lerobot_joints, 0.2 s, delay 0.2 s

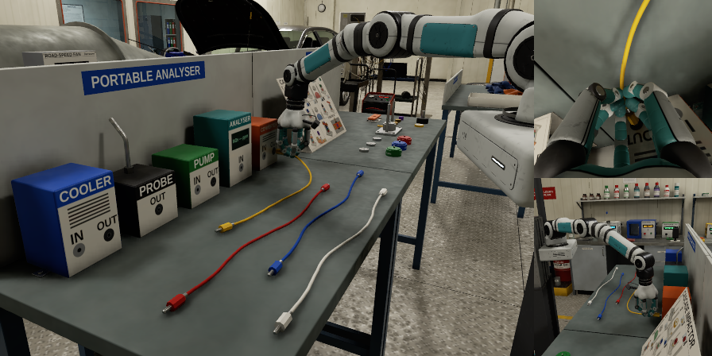R joints 50 78 34 2 64 -45, 548 -578 47, 5 -2 -100, 99 -10 6, 7, tips 0 -12 145, 13 -6 145, 5 11 144, -10 5 143, -5 -3 141. Torso joints 800. Base. Camera 404 775 419, 16 -93 -32, -99 -17 0
{"j1.pos": 50.3, "j2.pos": 78.4, "j3.pos": 34.3, "j4.pos": 1.8, "j5.pos": 64.3, "j6.pos": -45.4, "grip.pos": 4, "thumb_x.pos": 0.0, "thumb_y.pos": -11.6, "thumb_z.pos": 145.1, "index_x.pos": 13.3, "index_y.pos": -5.7, "index_z.pos": 145.5, "middle_x.pos": 5.1, "middle_y.pos": 10.5, "middle_z.pos": 144.4, "ring_x.pos": -9.8, "ring_y.pos": 5.3, "ring_z.pos": 143.5, "little_x.pos": -4.5, "little_y.pos": -3.1, "little_z.pos": 141.0, "t1.pos": 800.0, "forward.pos": 0.0, "left.pos": 0.0, "turn_left.pos": 0.0}

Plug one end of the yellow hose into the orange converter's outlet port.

{"j1.pos": 50.9, "j2.pos": 72.9, "j3.pos": 45.7, "j4.pos": 7.0, "j5.pos": 51.0, "j6.pos": -49.1, "grip.pos": 17, "thumb_x.pos": 0.0, "thumb_y.pos": 14.7, "thumb_z.pos": 124.1, "index_x.pos": -23.8, "index_y.pos": 7.6, "index_z.pos": 112.4, "middle_x.pos": -14.3, "middle_y.pos": -19.8, "middle_z.pos": 111.9, "ring_x.pos": 14.4, "ring_y.pos": -19.4, "ring_z.pos": 113.3, "little_x.pos": 21.4, "little_y.pos": 7.3, "little_z.pos": 115.1, "t1.pos": 800.0, "forward.pos": 0.1, "left.pos": 0.0, "turn_left.pos": 0.0}
